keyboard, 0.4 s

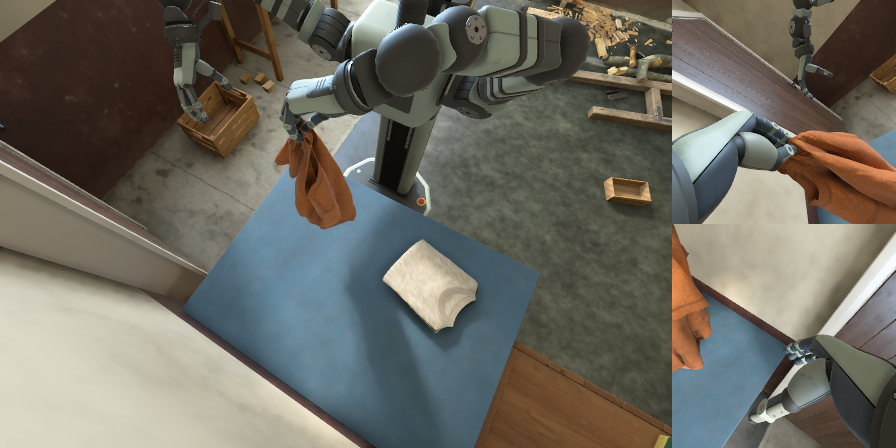R -284 523 502, 42 89 -17, -46 5 -89, 81, tips 13 -9 103, 18 88 104, 3 88 105, -10 88 102. L -66 404 330, -25 97 0, 94 25 -23, 0, tips 15 -40 102, 17 -51 106, 2 -49 105, -11 -42 102. Base. Camera 1748, -4 93 37, 100 5 0

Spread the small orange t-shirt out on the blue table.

R> d20 f26 s21 k5 q2 l10 middle 0 -1 0 ring 0 -1 0 L> d11 f9 w12 k1 e11 l3
